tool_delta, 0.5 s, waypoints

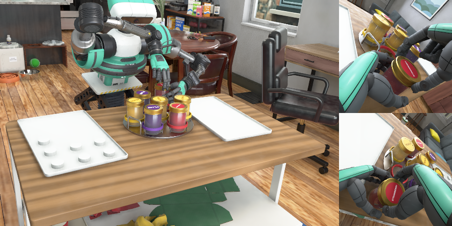R -5 481 1532, 0 100 -2, 37 -2 -93, 64, tips 18 8 124, 23 87 126, 5 87 125, -10 43 56, -22 42 51. L -4 525 1533, -92 26 -31, -31 1 95, 76, tips 15 -1 124, 21 -92 125, 4 -92 125, -12 -93 122, -27 -92 108. Base. Camera 580, 2 37 93, 100 -6 0

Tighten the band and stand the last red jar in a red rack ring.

R500502470500500500486t500524497i499488499m501488499r500500500l501499501 L505500472502500499506t500503500i500497500m500497500r500496500l499496498 B500500500
